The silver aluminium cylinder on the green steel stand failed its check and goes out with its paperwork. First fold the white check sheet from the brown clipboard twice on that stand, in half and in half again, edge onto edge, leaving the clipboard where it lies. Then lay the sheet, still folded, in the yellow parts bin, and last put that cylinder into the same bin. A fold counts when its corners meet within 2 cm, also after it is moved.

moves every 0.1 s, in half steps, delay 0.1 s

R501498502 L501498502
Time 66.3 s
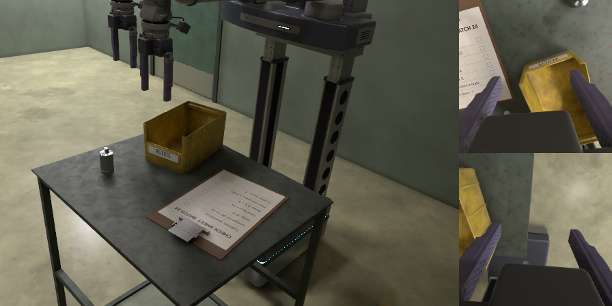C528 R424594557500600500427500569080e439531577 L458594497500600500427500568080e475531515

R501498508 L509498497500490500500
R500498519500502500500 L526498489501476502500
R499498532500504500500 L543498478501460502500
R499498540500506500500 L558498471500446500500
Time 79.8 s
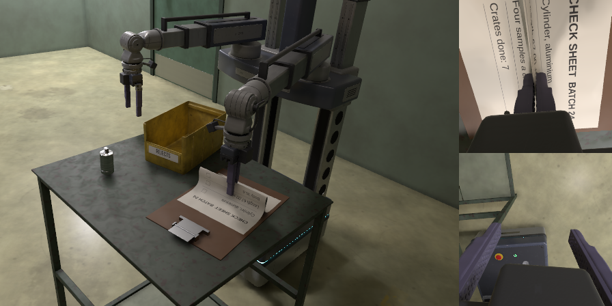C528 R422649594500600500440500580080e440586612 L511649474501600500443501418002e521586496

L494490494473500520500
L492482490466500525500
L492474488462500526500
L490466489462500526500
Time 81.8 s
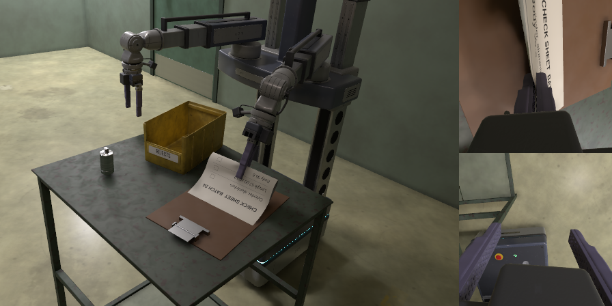C528 R422649594500600500440500580080e440586612 L516642482474589463448455428002e542586528

L501500502501500497540
L500498500502500499540
L500498500500500500540
L500496500500500500540
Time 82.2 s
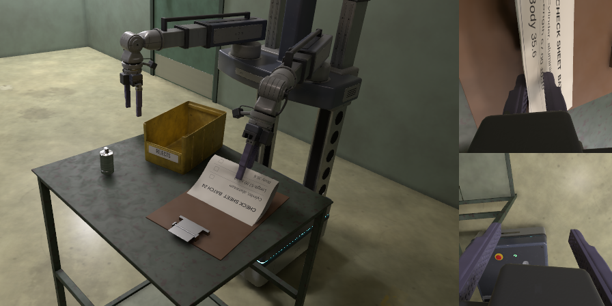C528 R422649594500600500440500580080e440586612 L517643483475591465447458426022e542586527

L498498501500500500540
L501498502500500500540
L501498502
hold
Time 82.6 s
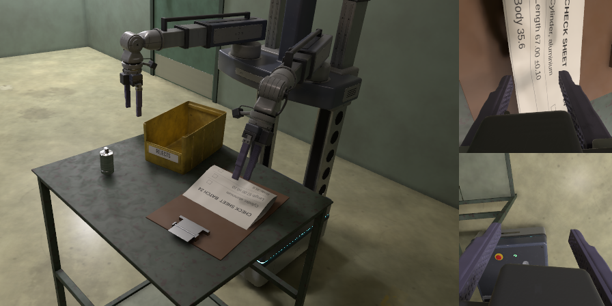C528 R422649594500600500440500580080e440586612 L516643483475591465447457426058e542586527

hold
hold
hold
hold
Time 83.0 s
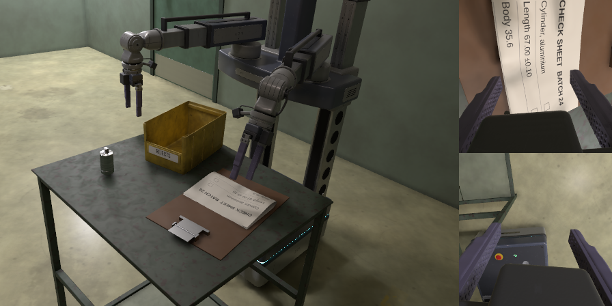C528 R422649594500600500440500580080e440586612 L517643483475591465447457426080e542586527

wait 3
L501498502498514494500
L504500505493532487497
L505500509488550479500
L508500510485562476495
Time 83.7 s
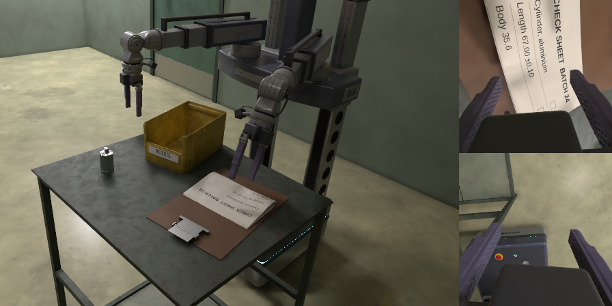C528 R422649594500600500440500580080e440586612 L517643483476591466434459437080e542586527

L508500510484568474500
L508502512486570473500
L507504513488570470500
L507506513491572469497
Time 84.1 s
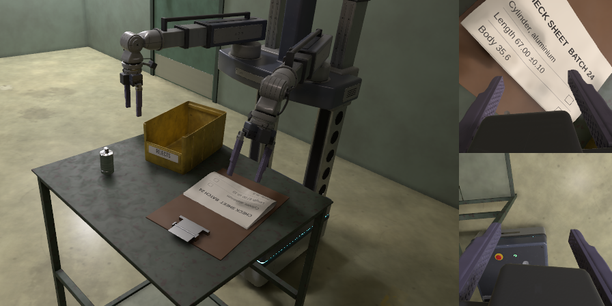C528 R422649594500600500440500580080e440586612 L519644485477592468407470480075e543586528

L506510511498572469500
L508512510504570469500
L508516510516566467500
L506516511526560465500
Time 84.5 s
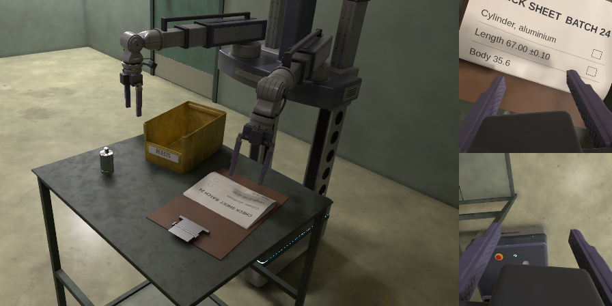C528 R422649594500600500440500580080e440586612 L520646488484596478405491529072e540586525

L505510507530548470500
L504504505526534478500
L503498503515518488500
hold
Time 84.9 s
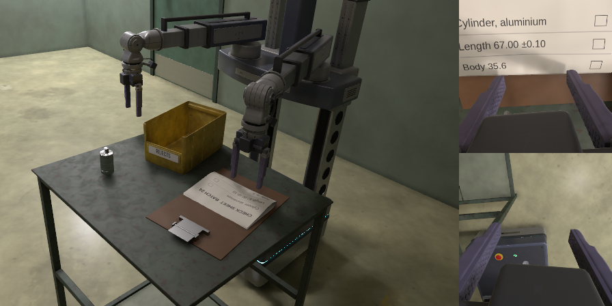C528 R422649594500600500440500580080e440586612 L521649489499600499417500556072e533586513

hold
L500496500500500500500
hold
hold
L497496499498502501500
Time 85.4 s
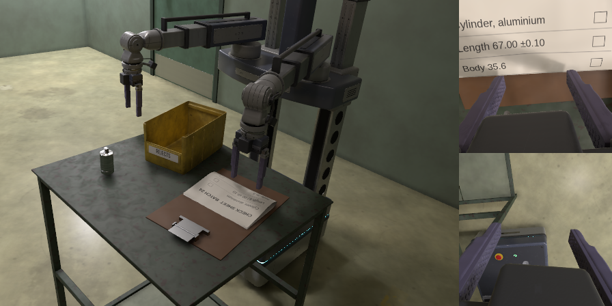C528 R422649594500600500440500580080e440586612 L521649489500600500418500558072e531586511

L496496495498504501500
L495496493500506500500
L495498493500506500500
L496498495
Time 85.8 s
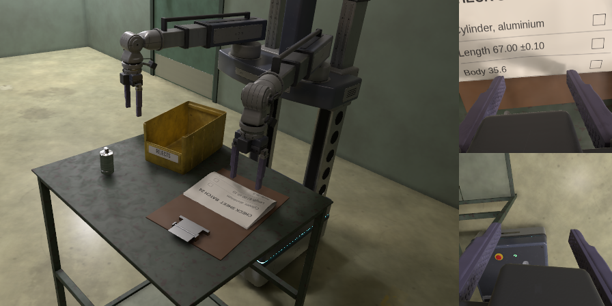C528 R422649594500600500440500580080e440586612 L520649488500600500420500560072e531586511

L497496499
hold
hold
hold
R500502500 L501502502
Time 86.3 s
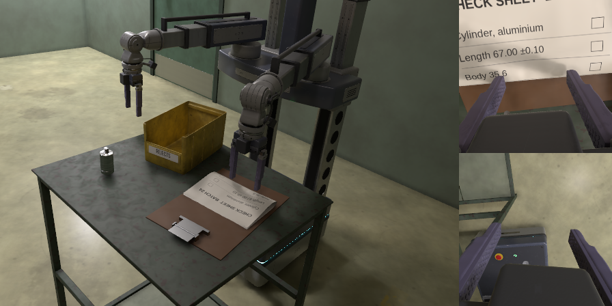C528 R422649594500600500440500580080e440586612 L520649487500600500421500561072e530586510

R500512500e500514500 L501512502e500514500
R500524500e500526500 L500524500e499526498
R501524502e500526500 L500524500e499526498
R501514502e500516500 L500514500e499516498
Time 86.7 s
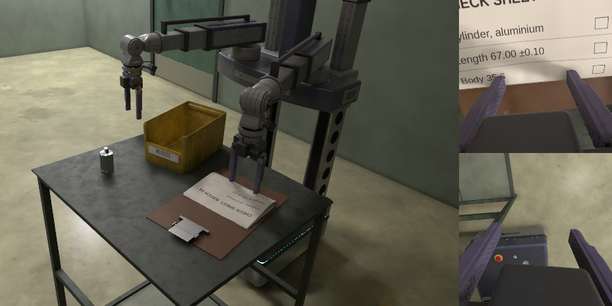C528 R422652594500600500440500580080e440589612 L520652487500600500421500561072e530589510

hold
hold
R500496500
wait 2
R500498500
R500500500 L501500502
R501502502 L501502502
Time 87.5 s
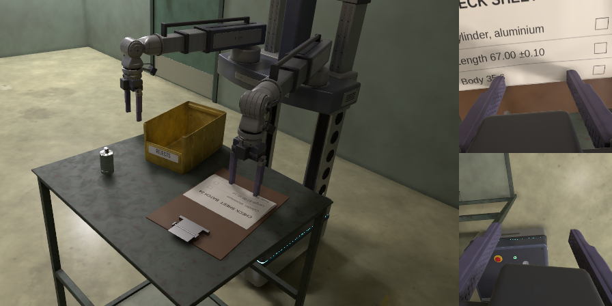C528 R422653594500600500440500580080e440591612 L520653487500600500421500561072e530591510

R501504502 L500504500
R501504502 L500504500
R500504500 L500504500
hold
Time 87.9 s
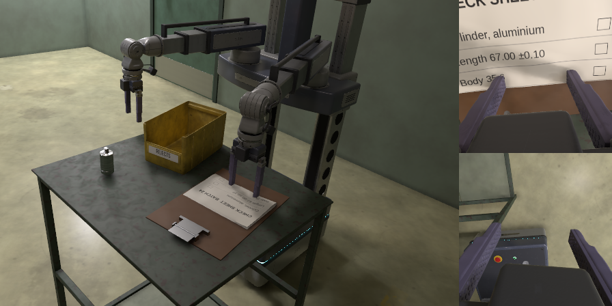C528 R422654594500600500440500580080e440592612 L520654487500600500421500561072e530592510

R500498500 L500498500
hold
hold
hold
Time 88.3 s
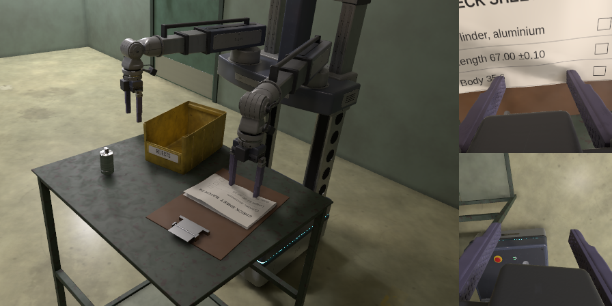C528 R422654594500600500440500580080e440592612 L520654487500600499421500561072e530592510

R500498500
R500494500 L500494500
R500484500e500484500 L500484500e502484499
R500472500e500474500 L501472502e502474499
R501472502e500474500 L501472502e500474500
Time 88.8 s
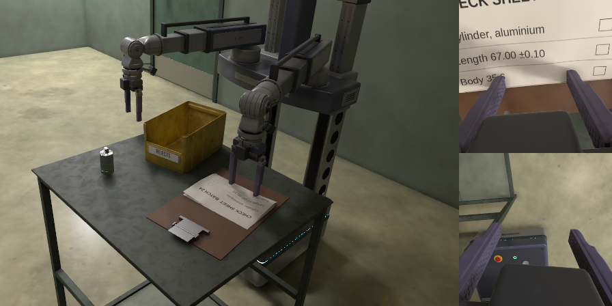C528 R422653594500600500440500580080e440591612 L520653487500600500421500561072e530591510

hold
hold
R500500500
hold
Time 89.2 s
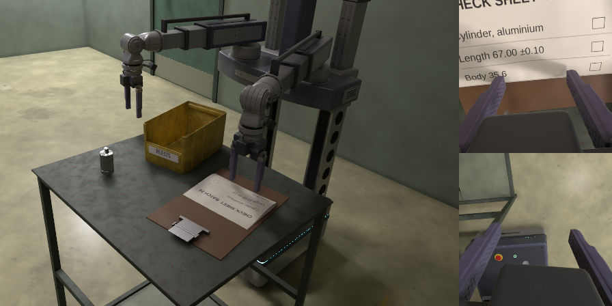C528 R422650594500600500440500580080e440587612 L520650487500600500421500561072e530587510

hold
L491498486500500500503
L479498471500500500506
L465498455
L457498445500500500507
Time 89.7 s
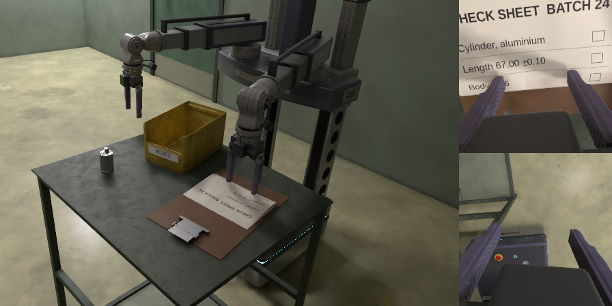C528 R422650594500600500440500580080e440587612 L517650483500600500421500561077e529587507

L461498450
L472498461
L485498480
hold
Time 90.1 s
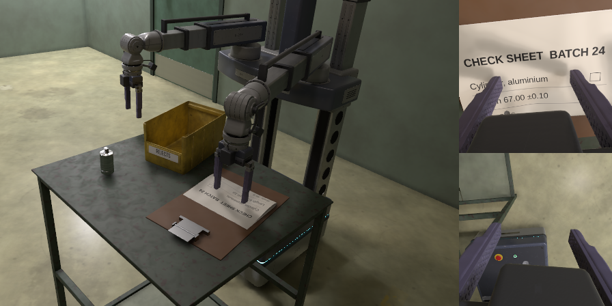C528 R422650594500600500440500580080e440587612 L510650474500600500421500561080e521587497

hold
hold
R500502500 L503502501
R500510500e500512500 L502510499e500512500
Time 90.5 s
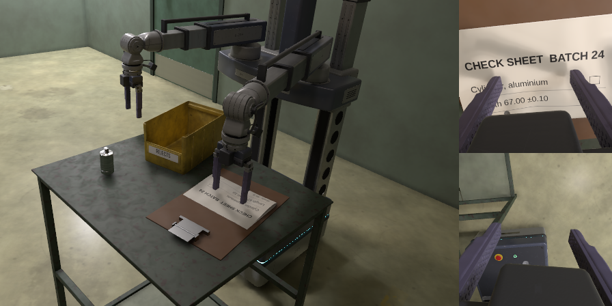C528 R422650594500600500440500580080e440587612 L510650473500600500421500561080e521587496

R501518502e500520500 L500518500e499520498
R501516502e500518500 L500516500e497518499
L501506502
hold
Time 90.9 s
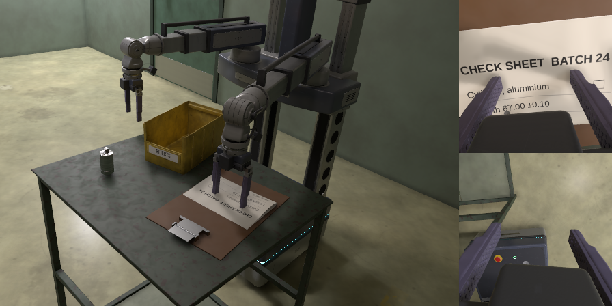C528 R422653594500600500440500580080e440590612 L510653473500600500421500561080e521590496

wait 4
R500500500 L500500500
R500504500 L500504500
R500506500 L500504500
R501504502 L501504502
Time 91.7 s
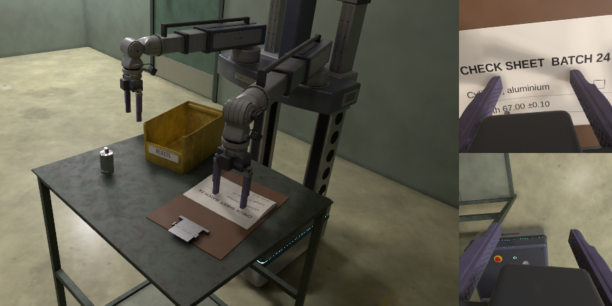C528 R422654594500600500440500580080e440591612 L510654473500600500421500561080e521591496

R501502502
R500498500 L500498500
hold
hold
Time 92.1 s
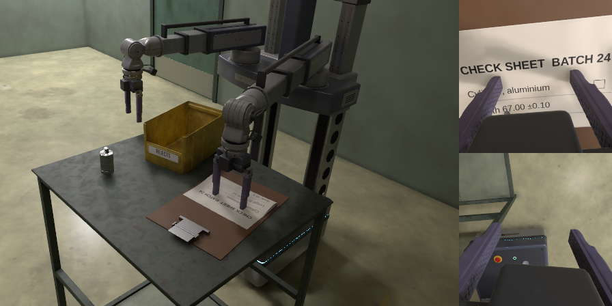C528 R422654594500600500440500580080e440592612 L510654473500600499421500561080e521592496

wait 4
R500500500 L500500500
hold
hold
hold
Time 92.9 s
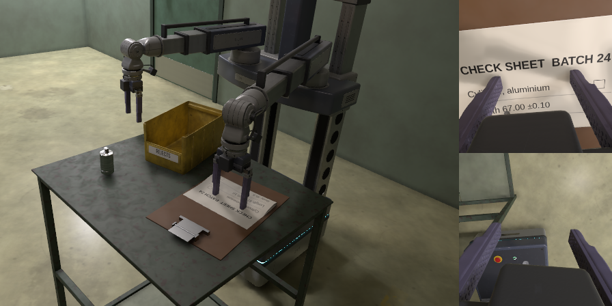C528 R422654594500600500440500580080e440592612 L510654473500600500421500561080e521592496

L500500500500500500490
L500500500500500500490
L500500500500500500490
hold
L500500500500500500490
L500500500500500500490
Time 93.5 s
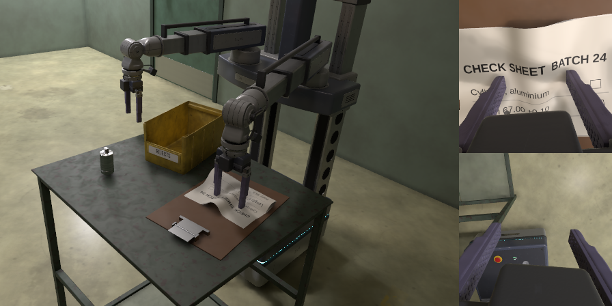C528 R422654594500600500440500580080e440592612 L510654473500600500421500561068e521592496

L500500500500500500490
L500500500500500500490
L500500500500500500490
L500500500500500500490
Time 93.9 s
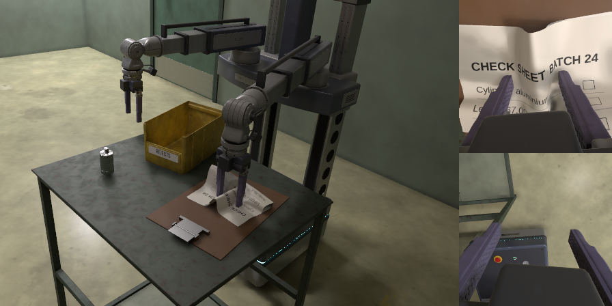C528 R422654594500600500440500580080e440592612 L510654474500600500421500561049e521592496

L499500498500500500490
hold
L501500497500500500497
hold
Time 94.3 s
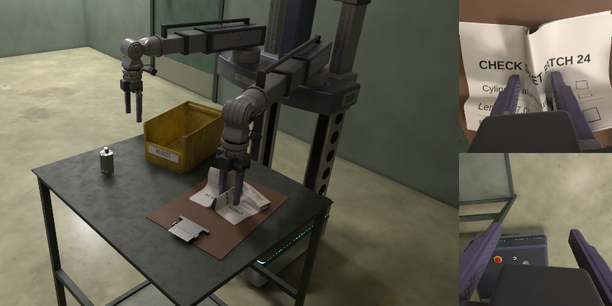C528 R422654594500600500440500580080e440592612 L510654474500600500421500561034e520592496

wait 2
R500496500 L500496500
R500486500e500486500 L500486500e503486501
R500472500e500474500 L500474500e502474499
R500468500e500470500 L500466500e502470499
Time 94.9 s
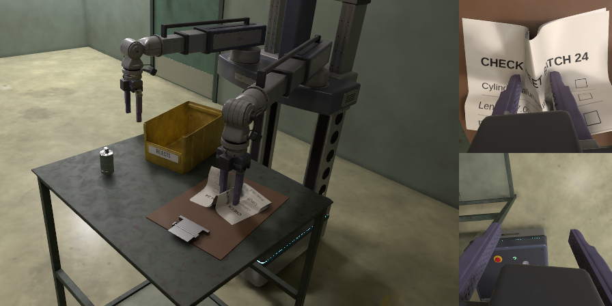C528 R422654594500600500440500580080e440591612 L510654473500600500421500561033e521591496

R500476500e500478500 L500474500e502478499
hold
hold
hold
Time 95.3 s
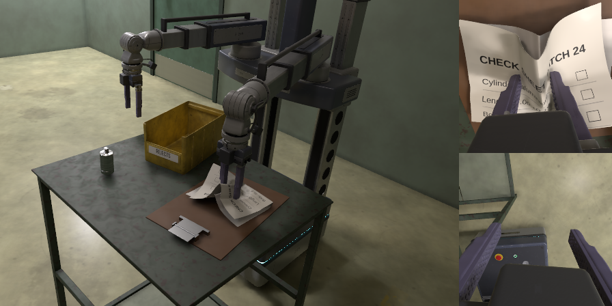C528 R422649594500600500440500580080e440586612 L510649473500600500421500561033e521586496

R501498502 L501498502500500500490
L501498502500500500490
L501498502500500500490
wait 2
L500498500500500500490
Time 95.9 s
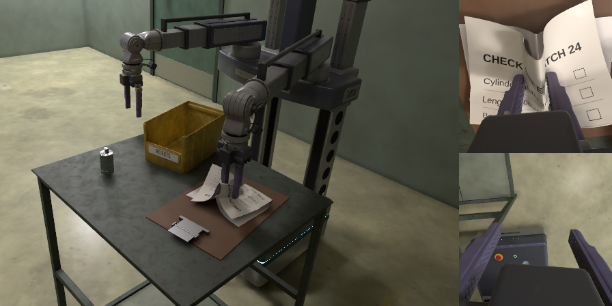C528 R422649594500600500440500580080e440587612 L510649473500600500421500561023e521587496

L500498500500500500490
L500498500500500500492
L501498502500500500493
hold
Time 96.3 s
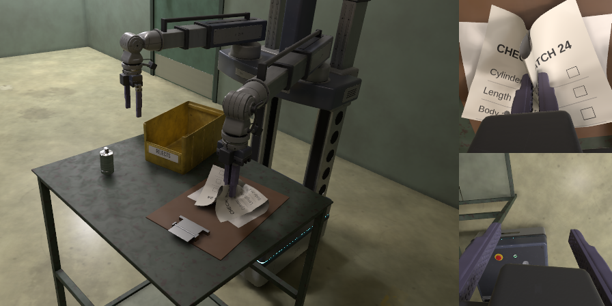C528 R422649594500600500440500580080e440587612 L510649473500600500421500561004e520587496

L501498502500500500495
hold
hold
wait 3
L514496487493502492500
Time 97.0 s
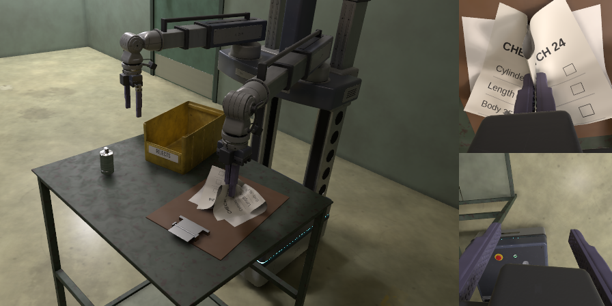C528 R422649594500600500440500580080e440587612 L510649473500600500421500561002e521587496

L528494471483504481500
L544488455474506469500
L553476445467506461500
L559464439464506458500
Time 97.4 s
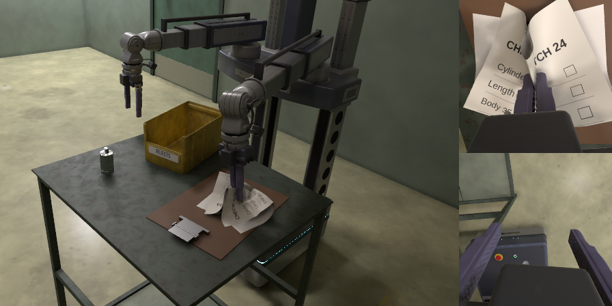C528 R422649594500600500440500580080e440587612 L516648466516598487424521562002e519587497

L561452438463506456500
L561442438464506458500
L561436438465506461500
L565436437469504466500
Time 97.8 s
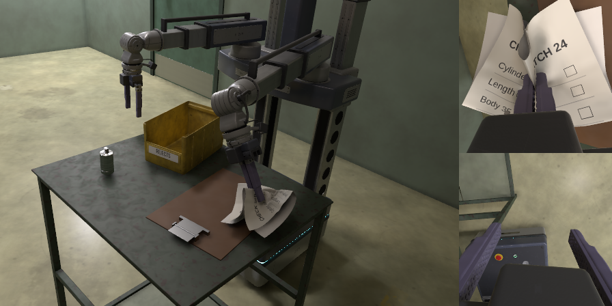C528 R422649594500600500440500580080e440587612 L529638453542582462438557555002e515587499

L568442434474504473500
L571460431483502483500
L575478429493502492500
L578494426
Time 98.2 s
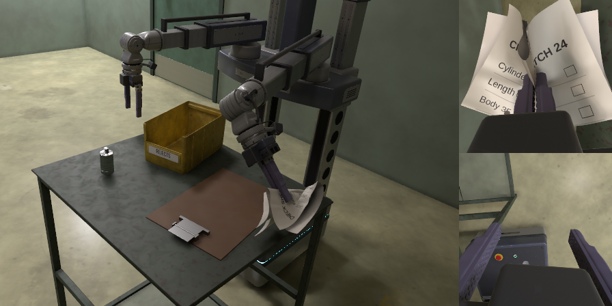C528 R422649594500600500440500580080e440587612 L543629439554568450450574546002e519587495

L577502429501500504500
L562506442
L548504456503500503500
L526500478
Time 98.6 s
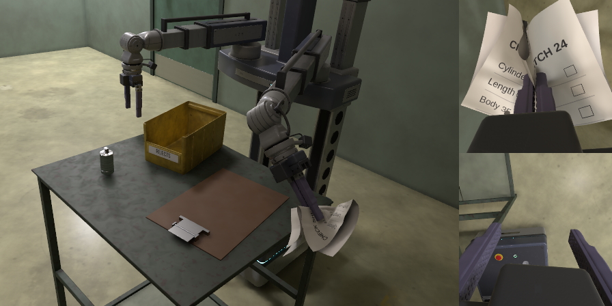C528 R422649594500600500440500580080e440587612 L557630426552569450449572547002e532587482

hold
L501496502
hold
hold
L480500515
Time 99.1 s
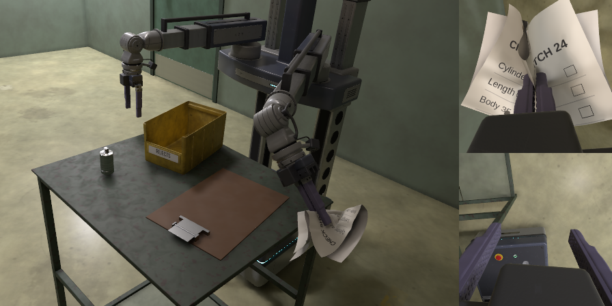C528 R422649594500600500440500580080e440587612 L559630424552570451449572548002e535587478

L458502532501500502500
L434504548503498503500
L421506559504498505500
L412508565506496504500
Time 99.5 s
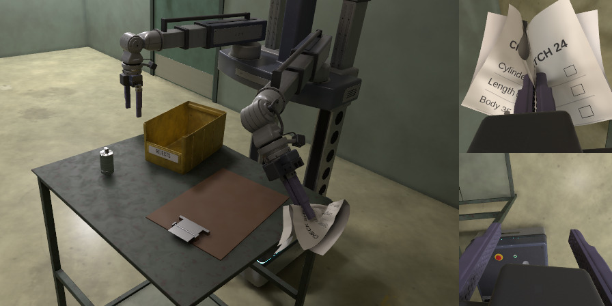C528 R422649594500600500440500580080e440587612 L550631431551571452448570548002e529587483

L412508565506496504500
L412508563506496504500
L414510564505498507500
L412512565505498509500
